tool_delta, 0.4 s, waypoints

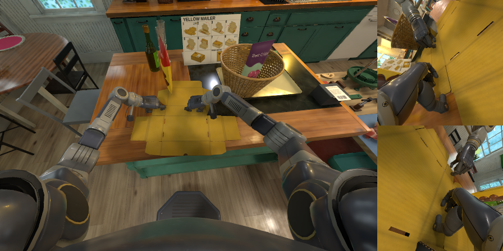R 33 627 507, 0 95 30, -100 -2 6, 13, tips 17 27 106, 17 67 107, 6 43 74, -10 40 66, -22 39 60. L -189 626 507, 7 95 30, -98 11 -15, 30, tips 16 -15 107, 16 -78 108, 6 -43 74, -10 -40 66, -22 -39 59. Base. Head 0 57. Camera 627, 0 84 54, 100 0 0

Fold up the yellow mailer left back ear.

R502499507500501500505t501497503i499505503m500500500l500500500 L496491482501501500499t501499500i500500500m500500499r500500500l500499500 B500500500 E500499
